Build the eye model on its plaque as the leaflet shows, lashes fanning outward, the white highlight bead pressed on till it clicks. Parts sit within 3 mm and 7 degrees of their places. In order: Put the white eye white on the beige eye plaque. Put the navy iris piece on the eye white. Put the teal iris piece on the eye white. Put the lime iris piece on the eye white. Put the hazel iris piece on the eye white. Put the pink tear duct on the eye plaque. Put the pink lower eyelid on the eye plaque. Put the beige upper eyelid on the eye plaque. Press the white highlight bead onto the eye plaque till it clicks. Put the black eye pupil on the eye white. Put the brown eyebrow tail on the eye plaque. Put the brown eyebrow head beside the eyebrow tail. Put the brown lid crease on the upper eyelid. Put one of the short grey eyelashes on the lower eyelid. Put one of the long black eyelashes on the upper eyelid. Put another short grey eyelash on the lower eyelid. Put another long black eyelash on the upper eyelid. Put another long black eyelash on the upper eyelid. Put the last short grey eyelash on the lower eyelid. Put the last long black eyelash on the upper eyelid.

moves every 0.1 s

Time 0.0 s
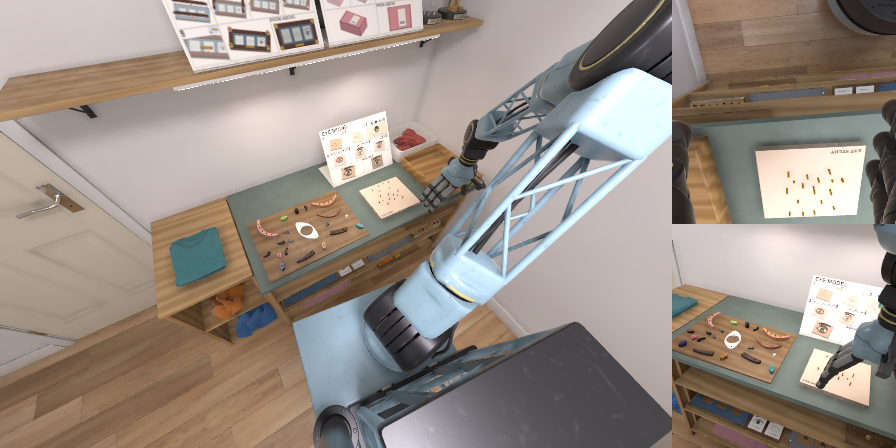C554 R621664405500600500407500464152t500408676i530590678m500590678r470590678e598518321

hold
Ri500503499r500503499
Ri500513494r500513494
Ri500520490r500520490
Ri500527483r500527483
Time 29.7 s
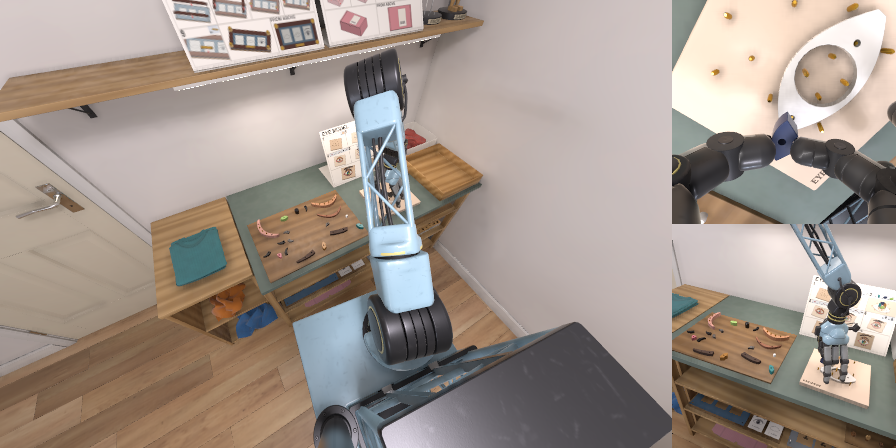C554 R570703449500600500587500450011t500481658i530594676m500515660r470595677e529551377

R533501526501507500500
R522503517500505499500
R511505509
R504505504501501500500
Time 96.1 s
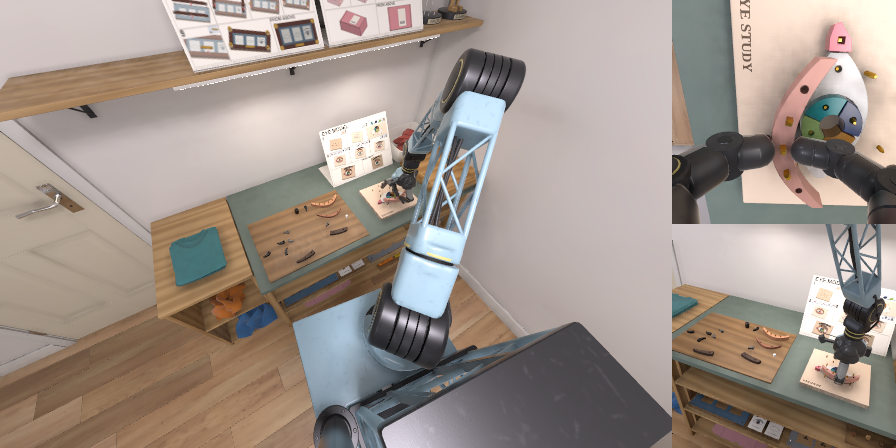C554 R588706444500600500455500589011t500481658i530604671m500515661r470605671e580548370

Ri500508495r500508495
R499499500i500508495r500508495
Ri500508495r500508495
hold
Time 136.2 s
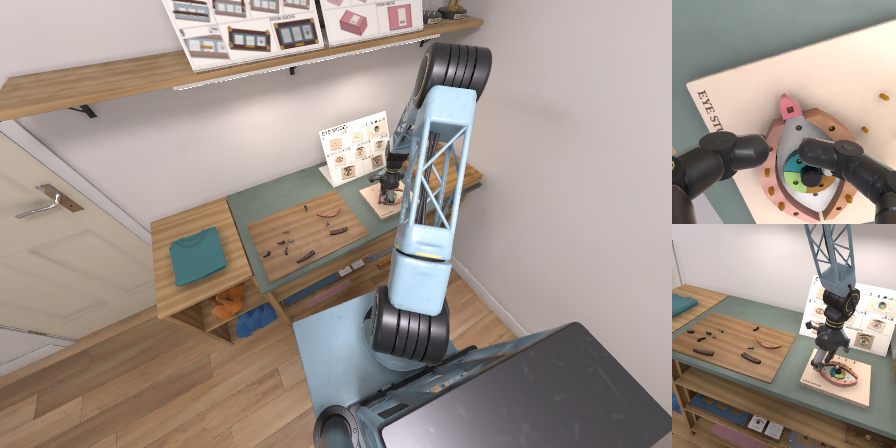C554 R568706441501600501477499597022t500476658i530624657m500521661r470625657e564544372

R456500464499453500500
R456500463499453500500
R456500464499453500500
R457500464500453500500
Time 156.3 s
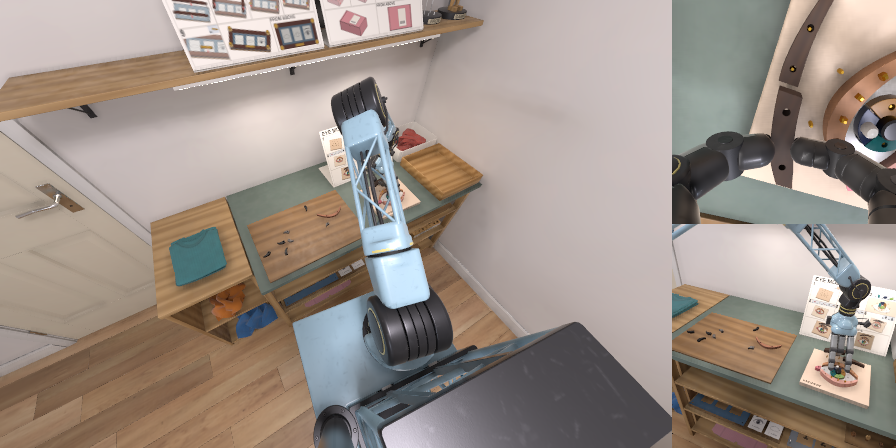C554 R563705470500600500569500428011t500481659i530616664m500515660r470616664e523567386

hold
hold
R499501500499500499500
R499502500
R498504500499500499500
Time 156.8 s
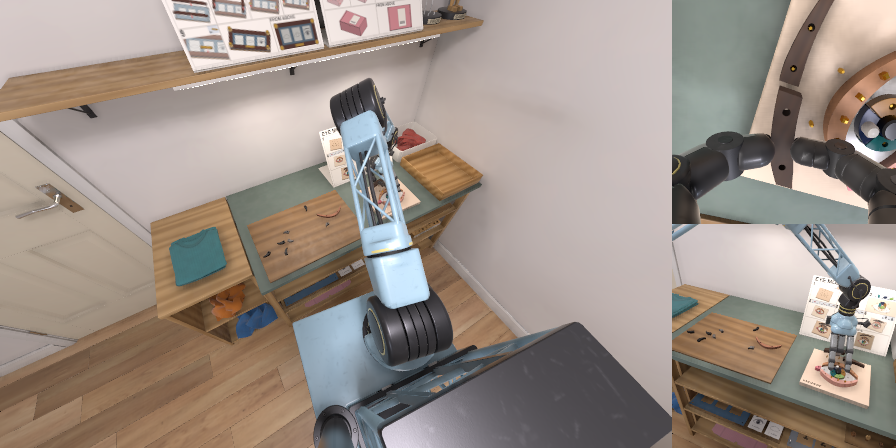C554 R563705470500600500569499428011t500481659i530618663m500515660r470617663e522568386

R500504499499500499500
R500504499
R499505500499499499500
R499505500
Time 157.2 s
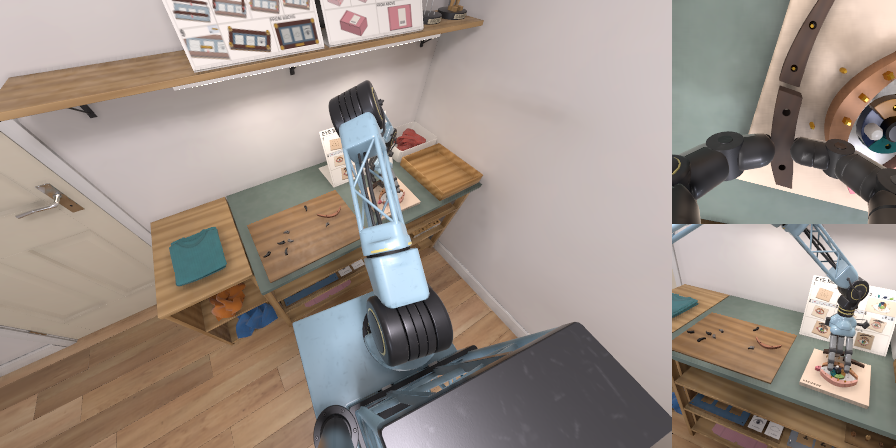C554 R563707470502600498570498428011t500481659i530618663m500515660r470617663e521570387

R499506500
R500505500500500499500
R500506500
R500505500
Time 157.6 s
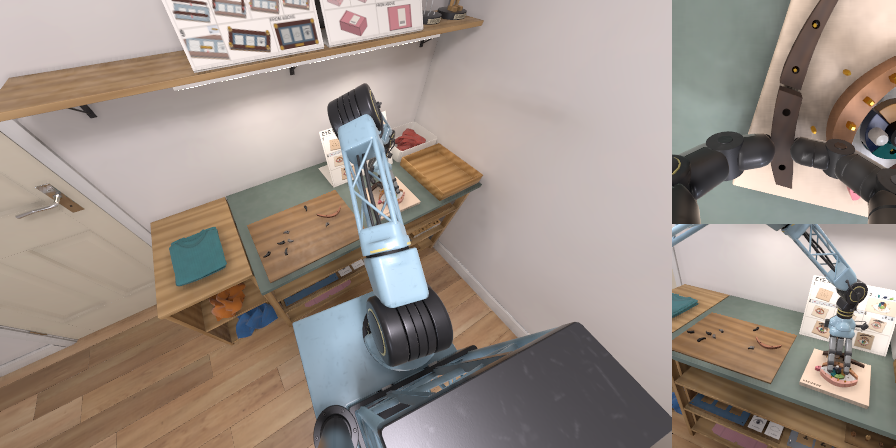C554 R562709470503600498570496429011t500481659i530618663m500515660r470617663e520572388

R500505500
R500505500
R500505500
R500505500
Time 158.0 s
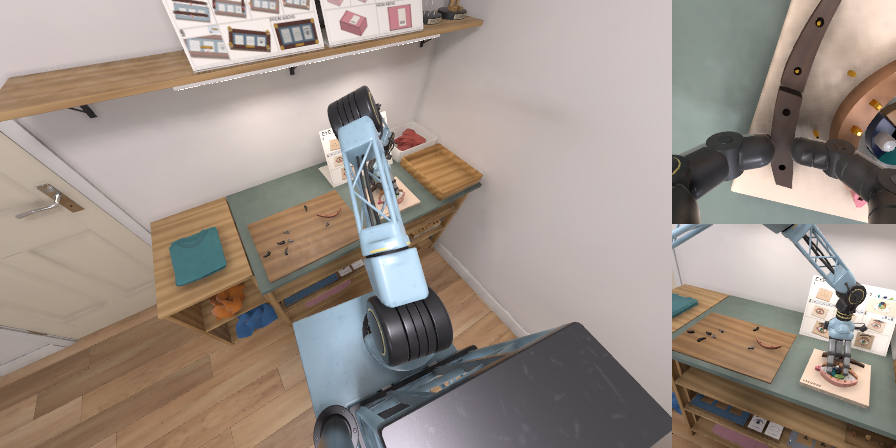C554 R562712470503600498570496429011t500481659i530618663m500515660r470617663e520573388

R500503500
Ri500507494r500507494
R500502499r500507494
Ri500507494r500507494
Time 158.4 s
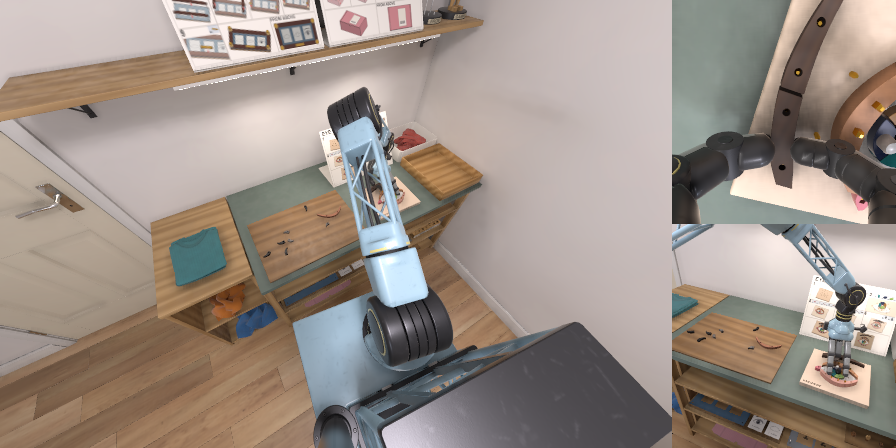C554 R562713470503600497570496429011t500481659i530623659m500515660r470622659e520574389

Rr500505496
Rt500508496m500489494r500502498
Rt500503498i500499501m500495498r500499501
Rt500499500i500498502m500500501r500497502
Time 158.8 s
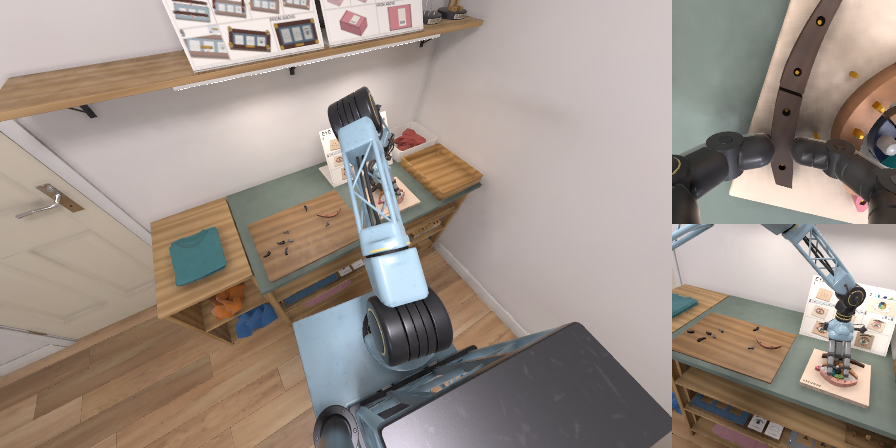C554 R562713470503600498570496429012t500481659i530626656m500515661r470626656e520574389

Rm500501500
Rt500498500r500499501
Rt500498500m500503499
Rt500497500m500504500
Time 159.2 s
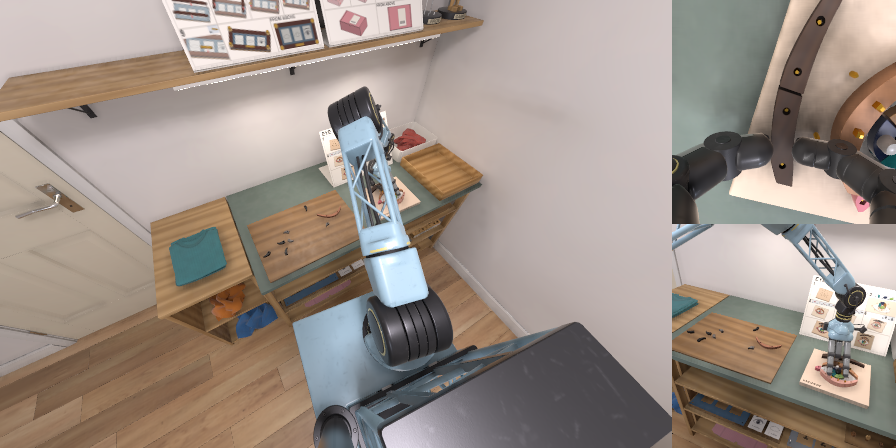C554 R562713470503600498570496429015t500479659i530625657m500517660r470624657e520574389

Rt500498500
Rm500502500
hold
Rm500502500
R500498500
R500495500
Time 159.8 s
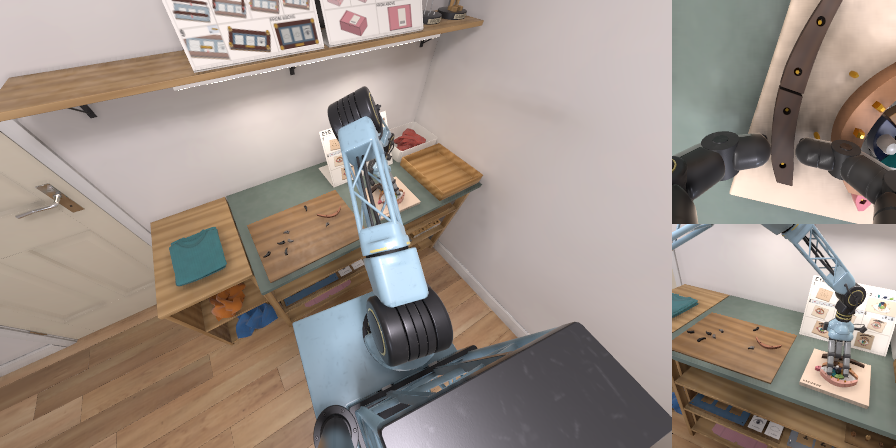C554 R562712470503600498570496429019t500477658i530624657m500520660r470624657e520574388

R500490500
R500486500
R500486500t500501499m500499500r500501500
R500490500
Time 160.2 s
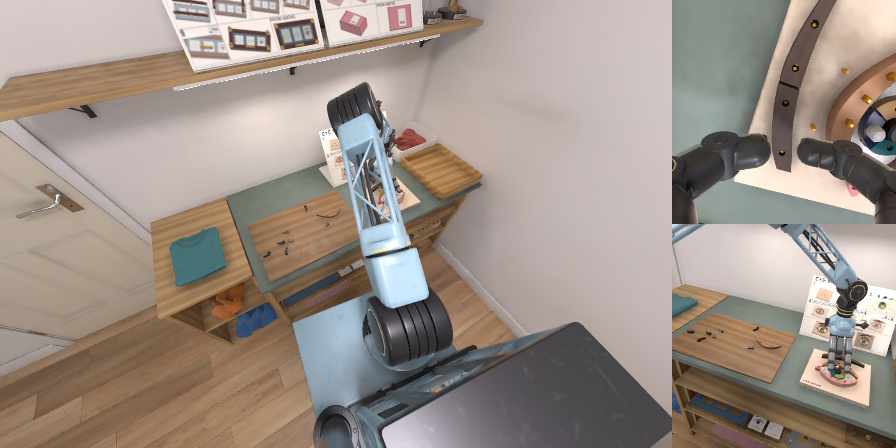C554 R562707470503600498570497429019t500478658i530624657m500520660r470625656e520571387

hold
hold
hold
R500496500t500497500m500503500
R500493500t500494500m500507500
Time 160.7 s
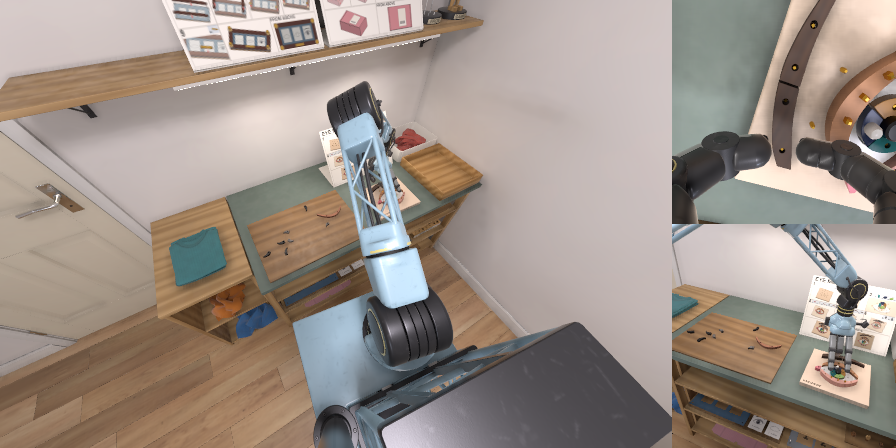C554 R562707470503600498570496429019t500478658i530624657m500520660r470624658e520570387

R498487498500499500500t500490500m500510500
R494485496500497500500t500489500m500511500
R485488491500492500500t500488503m500511503
R475494485500486501500t500488509m500511509
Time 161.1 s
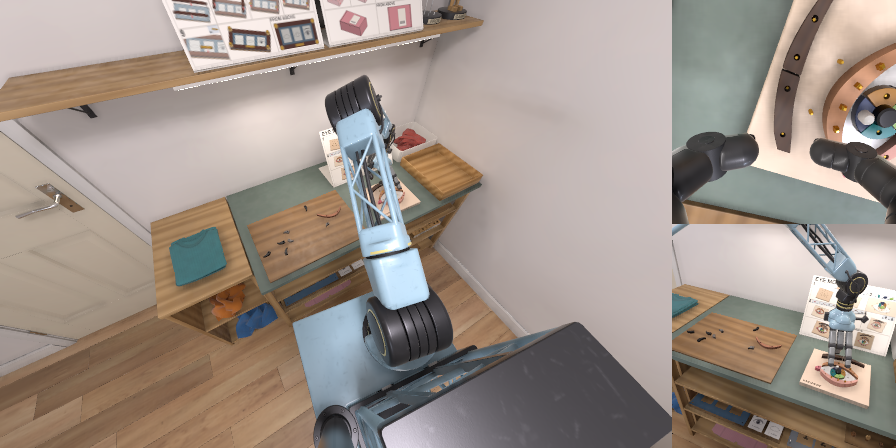C554 R560701468503600498573497432043t500466658i530624657m500532661r470624658e518565384

R463498478500479501500t500488513m500511513
R455499473500474500500t500489515m500511514
R448500470500471500500t500490510m500510509
R446500468500470501500t500490505m500510504
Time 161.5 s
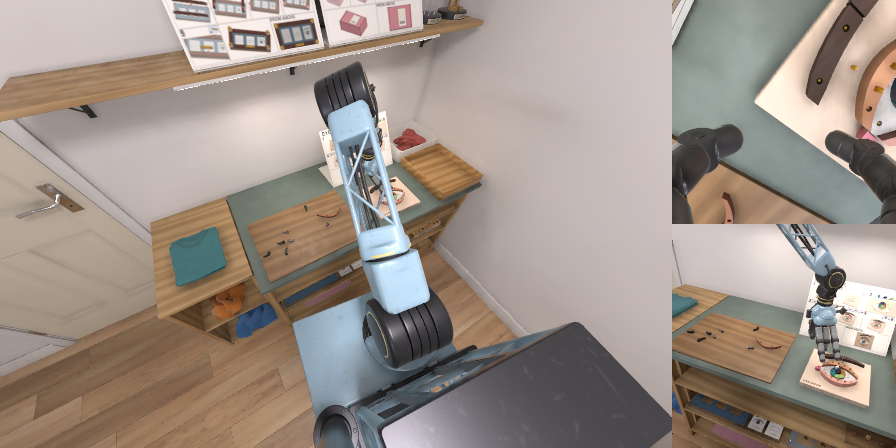C554 R543701458503600499592497460073t500452674i530624657m500548677r470624658e513556377

R447499468500470501500t500490501m500510501
R446499467500469501500t500489500m500511500
R445500467499469501500t500488500m500511500
R446500468499470501500t500488500m500511500
